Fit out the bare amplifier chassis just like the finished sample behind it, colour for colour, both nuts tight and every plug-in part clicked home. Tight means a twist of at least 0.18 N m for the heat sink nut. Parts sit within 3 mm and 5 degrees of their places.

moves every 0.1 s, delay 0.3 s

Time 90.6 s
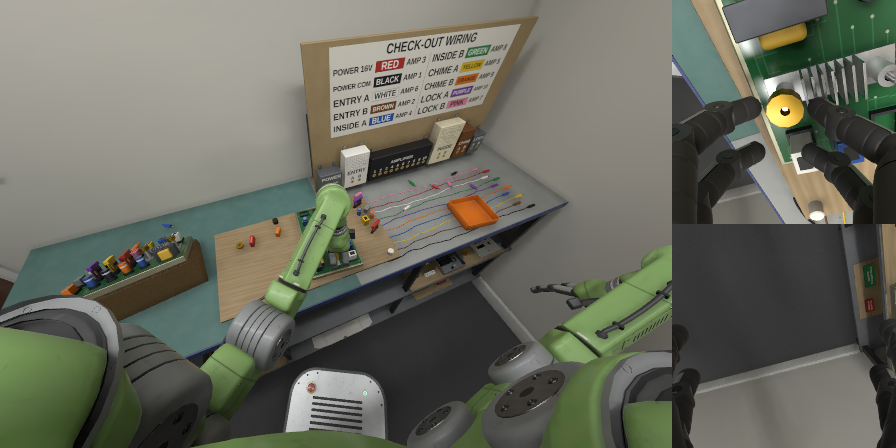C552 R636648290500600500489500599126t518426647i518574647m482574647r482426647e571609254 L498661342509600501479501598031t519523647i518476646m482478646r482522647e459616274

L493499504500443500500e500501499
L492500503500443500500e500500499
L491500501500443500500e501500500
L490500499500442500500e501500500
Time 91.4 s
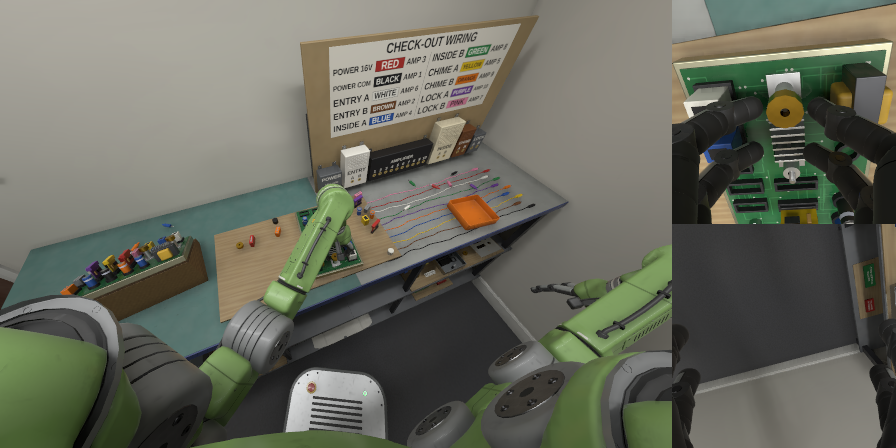C552 R636648290500600500489500599126t518426647i518574647m482574647r482426647e571609254 L492660345497600508408501461030t519523647i518477646m482477646r482523647e459615273

L495500492500443500500e501496503
L497499491499442500500e501500503
L499499491500442500500e501501503
L500499492500443500500e500498502
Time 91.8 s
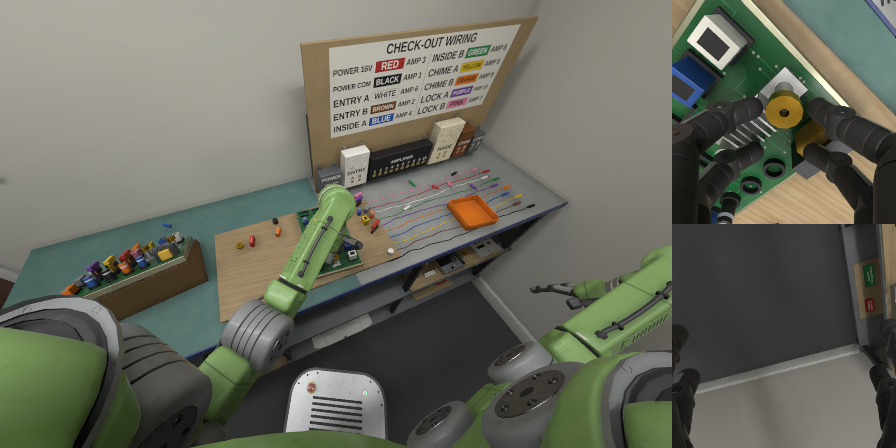C552 R636648290500600500489500599126t518426647i518574647m482574647r482426647e572609254 L490660342492600503471500404030t519523647i518477646m482477646r482523646e459613274

L502500492500442499500e500497502
Re500501500 L504499492500442500500e500496502
Re500502500 L505499494499446500500e500496501
L503499497500466500500
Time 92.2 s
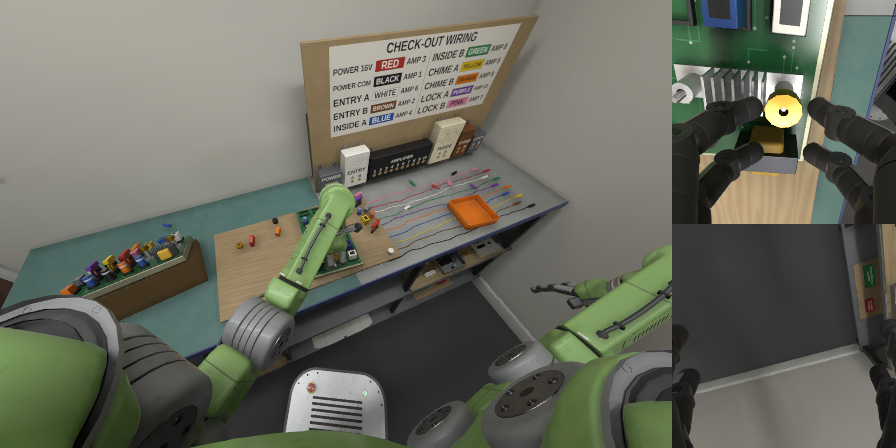C552 R636648290500600500489500599126t518426647i518574647m482574647r482426647e572609254 L490661339493600495555500417030t519523647i518477646m482477646r482523646e460612274

hold
hold
hold
L498500498500501499500t499494499i500505500m500505500r500495500
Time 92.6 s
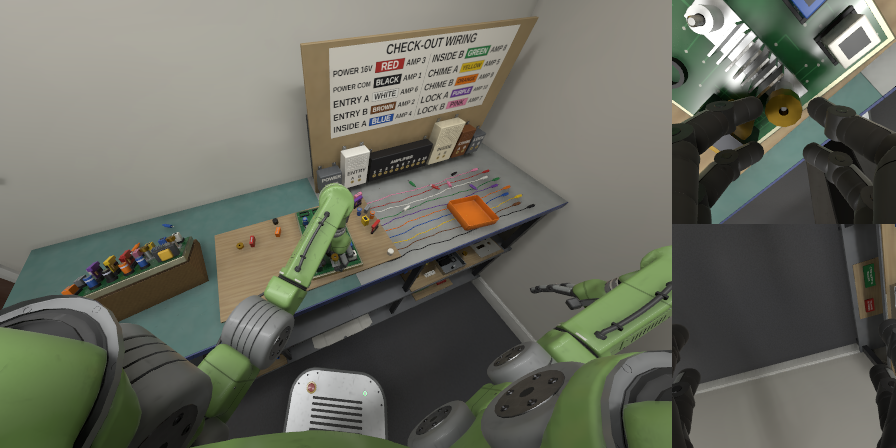C552 R636649290500600500489500599126t518426647i518574647m482574647r482426647e572610254 L492661337496600492589500455030t519523647i518477646m482477646r482523646e460611275

L498500498500502499500
L498500499500502500500t500494500i500505500
L498500500500503500500t500496500i500502500m500505500r500495500
L498499500500507500500t501500500i500501500m500502500r500498500
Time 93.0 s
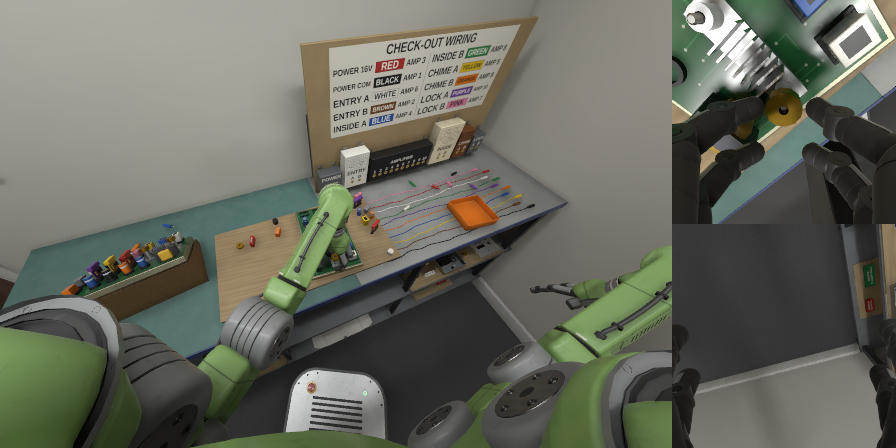C552 R636649290500600500489500599126t518426647i518574647m482574647r482426647e572610254 L492661337497600492589499454023t518519646i518480647m482480646r482520646e459612274

L498499500500512500500t500495498i500508498m500507498r500493498
L497500501500521500500t500490496i500516494m500513495r500487495
L495499502500532500500t500486494i500521491m500517492r500483492
L495499504501544500500r500487494
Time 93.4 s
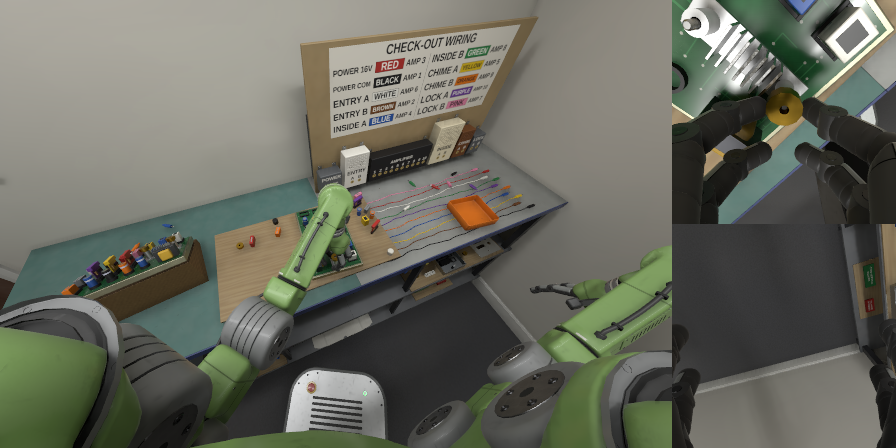C552 R636649290500600500489500599126t518426647i518574647m482574647r482426647e572610254 L491661337496600492583499445021t519518647i518481647m482484646r482515646e459612275

L496499505501551500500t500485494i500521491m500509496r500491496
L497499506500554500500i500521492e501508501
L498499507500555500500e500505500
L500499507500555499500e500507500
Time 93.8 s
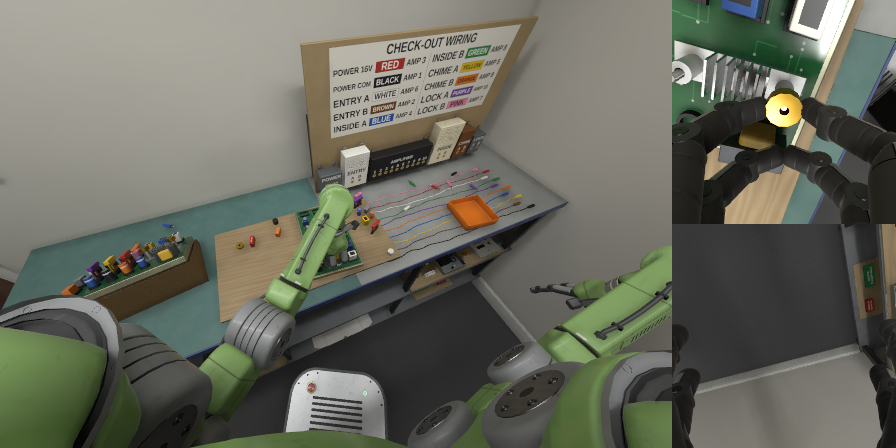C552 R636648290500600500489500599126t518426647i518574647m482574647r482426647e572610254 L490661339492600497535500407018t519517646i518482646m482494642r482506642e460616275

L502499506500555499500
L504499506501555500500
L505499505501555500500
L506499503500555500500
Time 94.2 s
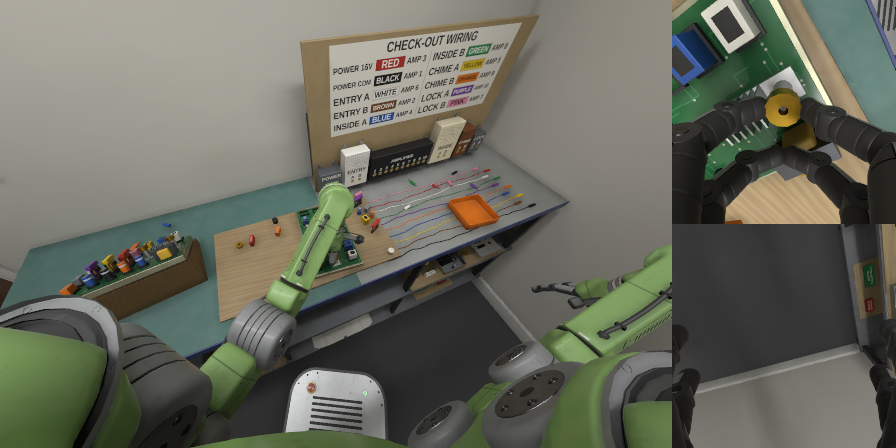C552 R636647290500600500489500599126t518426647i518574647m482574647r482426647e572608254 L490659343493600503454500411018t519516646i518482647m482494642r482506642e460618275

L507500501500555500500
L507500500500555499500
L507499498500555499500e500504500
L507499496500554500500
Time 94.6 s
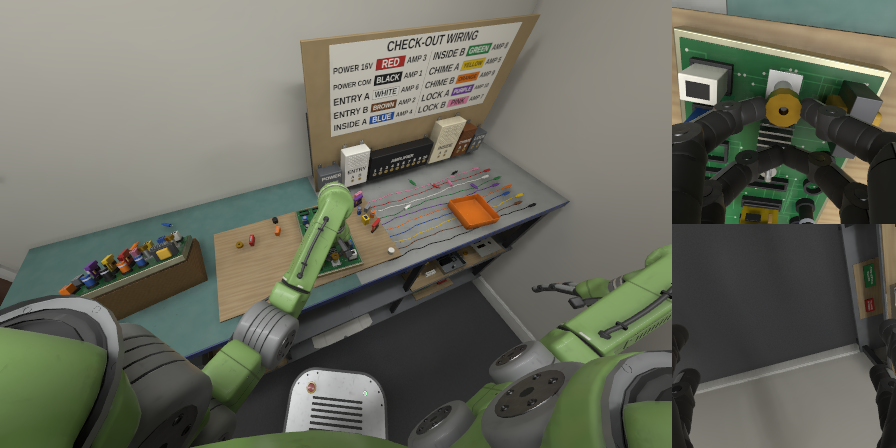C552 R636647290500600500489500599126t518426647i518574647m482574647r482426647e572608254 L493659345498600508403500474018t519516646i518482647m482494642r482506642e461623275

L507500495500555500500
L506500493500556500500i501522491e499501502
Re500500501 L504499492500555500500t499485494i501522491e498495499
L503499492500555499500i502522490
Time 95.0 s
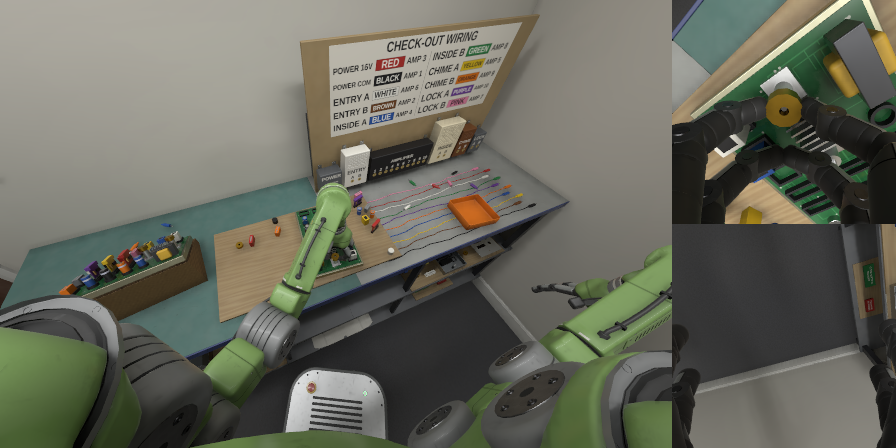C552 R636647290500600500489500599126t518426647i518574647m482574647r482426647e572609254 L496660345505600507416500554019t520517646i518482647m482494642r482506642e461626276

L504499493500555499500i502520491
L503499492500556499500t498485494i502520491
L502499492500552499500i502520491
L503499494500532499500i502518492
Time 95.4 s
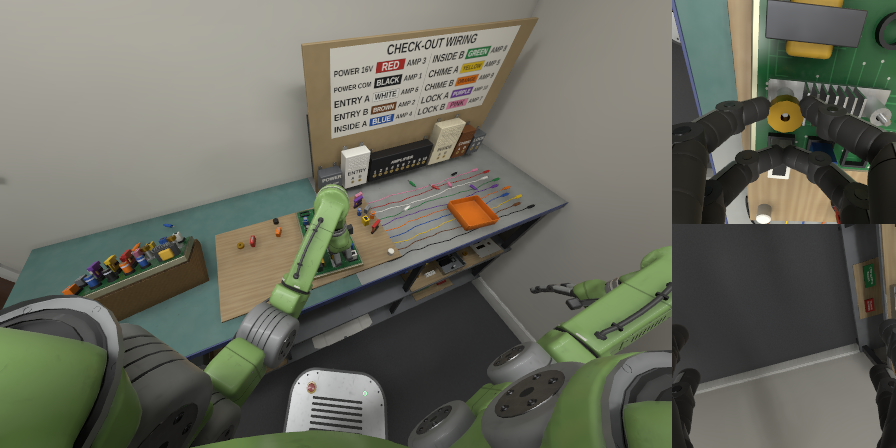C552 R636648290500600500489500599126t518426647i518574647m482574647r482426647e572610254 L498661342509600501483500599017t520517646i518483646m482494642r482506642e461626277

L504499496500512499500i502518492
Li503519492
Li503519492
L505499497500501499500i503518493
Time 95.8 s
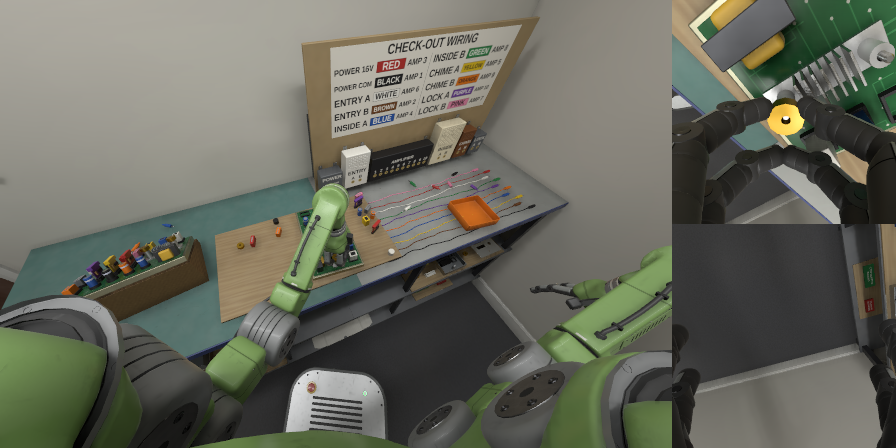C552 R636648290500600500489500599126t518426647i518574647m482574647r482426647e573610253 L497661340508600497532500595015t520516646i518485646m482494642r482506642e461626277

L505499496500507500500i503518493
L504499495500513500500i503517493
L504499495500516499500i504516493
L503499495500516499500i504514494
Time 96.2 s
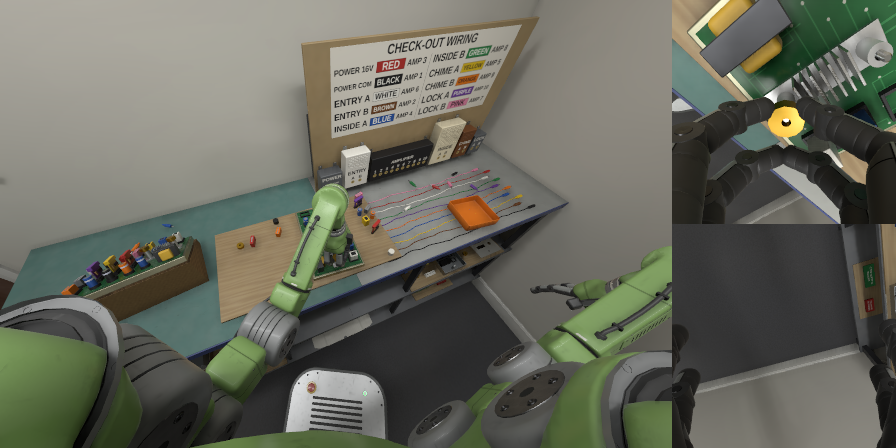C552 R636648290500600500489500599126t518426647i518574647m482574647r482426647e572610253 L497661340508600497537500593012t520515646i518486645m482494642r482506642e461626277

L504499495499511499500t498489495i504513494m500507497r500492497
L504499495i504512495r500493497
Lt498490496i504511495m500506497r500494497
Li504510496e499495497
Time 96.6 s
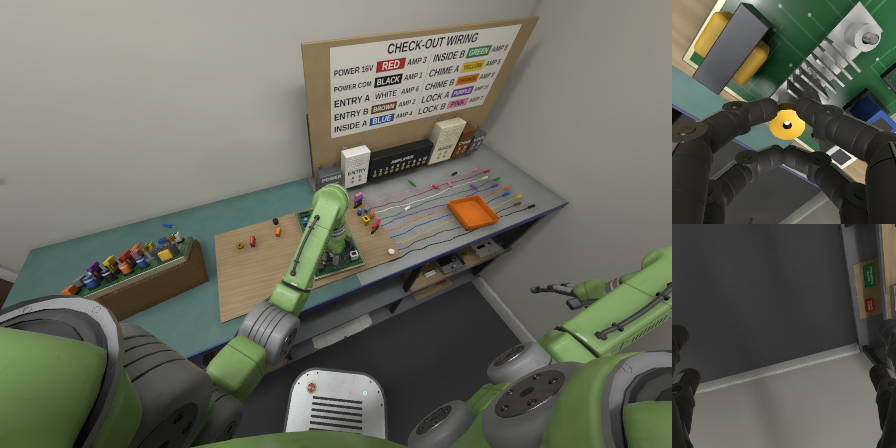C552 R636648289500600500489500599126t518426647i518574647m482574647r482426647e572610253 L497661339507600495555500583009t520514645i518489645m482494642r482506642e461626277

Li505510496
Li505509496m500506498r500494498
Lt499493497i503507497m500504498r500496498e500497500
Lt499497499i501502499m500501499r500499499
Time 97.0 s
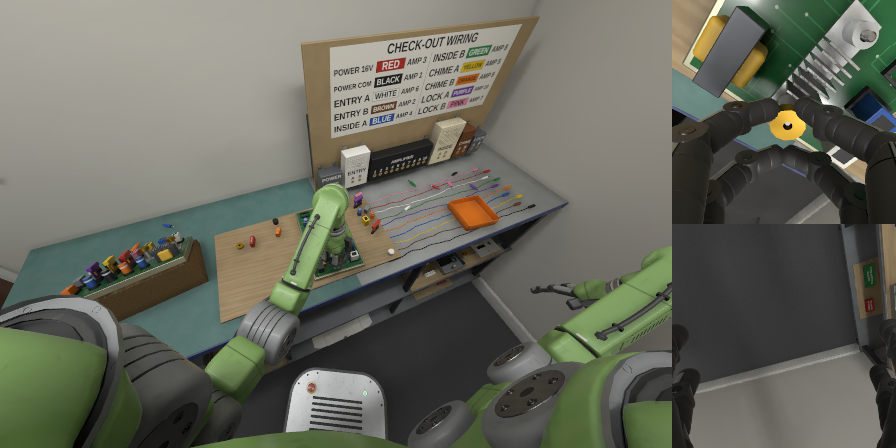C552 R636648289500600500489500599126t518426647i518574647m482574647r482426647e572610253 L497661339507600495556500583009t520514646i518489645m482494642r482506642e461625276

L504498495t500501500i500499500m500499500r500501500
Lt500501500i500499500m500499500r500501500
Lt499501500i500498500m500498500r500502500
Lt499502500i500498500m500498500r500502500
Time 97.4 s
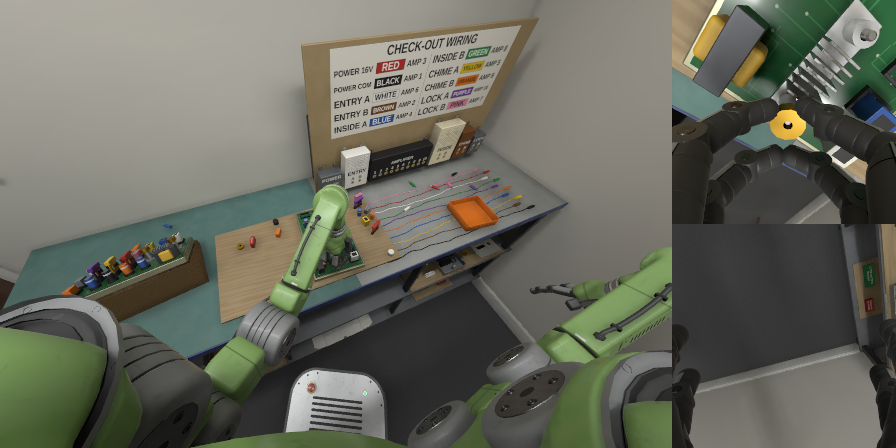C552 R636649289500600500489500599126t518426647i518574647m482574647r482426647e572610253 L497662339507600495556500583012t520516646i518488645m482493643r482507643e461625276

L503498497t498505499i500494500m500492501r500508501
L501494498t498506499i500490500m500488502r500512502
L497490500500498500500t498506500i500490501m500488503r500512503
L487490504500489500500t499503500i500494501m500491502r500509502
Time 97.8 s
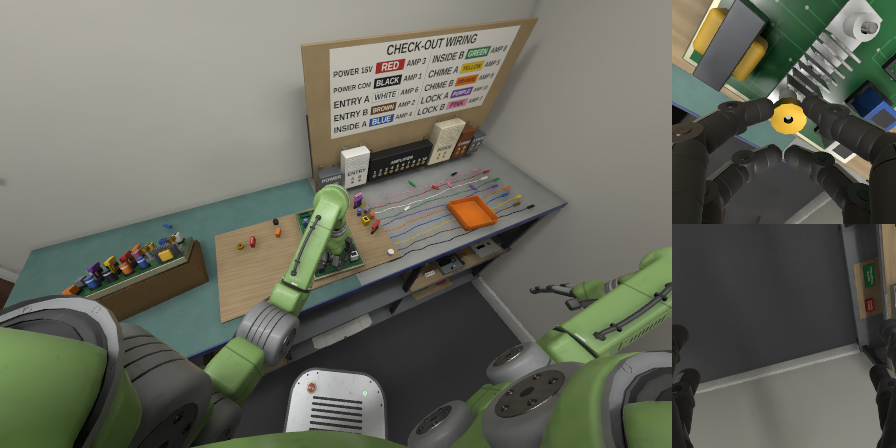C552 R636649290500600500489500599126t518426647i518574647m482574647r482426647e572610254 L498661339508600495556500583020t520520647i518484645m482490643r482510643e460625277

L475492510500478500500t500500501i500498501m500495502r500505502
L459497517500465500500m500497501r500503501
L448502522500456500500
L442506524500451500500
